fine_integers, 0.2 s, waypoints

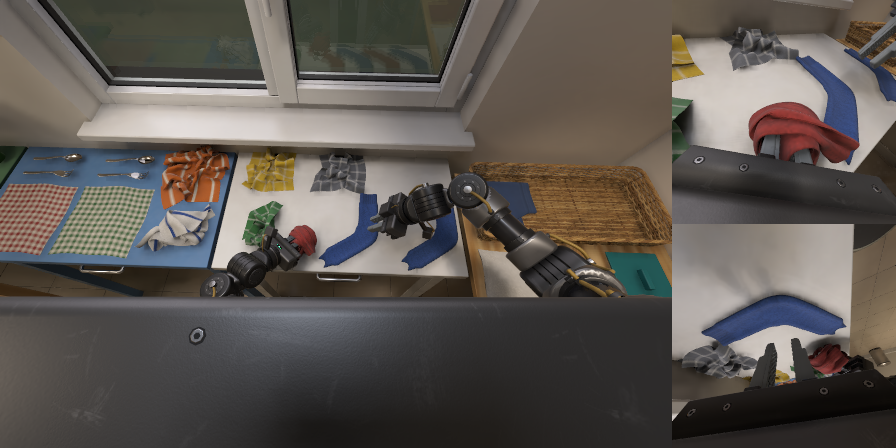R 456 -110 890, 15 51 -85, -96 29 0, 21. L 439 99 837, 64 -60 -47, -69 -72 -1, 11. Base. Head 0 64. Camera 112 0 1604, 43 0 -90, 0 -100 0
45612,-10953,89029,-15788,21324,4611,2149,43935,9888,83652,22414,-9008,13445,1065,0,0,0,12,11206

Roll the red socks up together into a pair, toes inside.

45587,-10911,89071,-15788,21324,4610,2149,44657,9871,84726,22456,-12921,13318,1066,0,0,11,8,11206
